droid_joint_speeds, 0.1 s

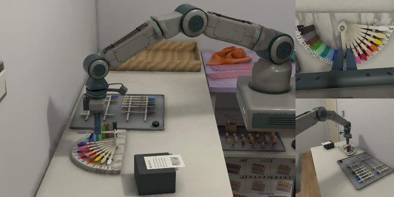R joints -27 65 -1 52 1 63 19, 680 306 88, 0 0 -100, -12 99 0, 7. Torso joints 534. Base. Camera 433 1792 806, 5 -93 -37, -100 -5 0

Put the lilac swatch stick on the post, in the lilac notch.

[0.00, 0.14, 0.00, 0.02, 0.00, -0.17, 0.00, 1.00, 0.001, 0.000, 0.000, 0.00]
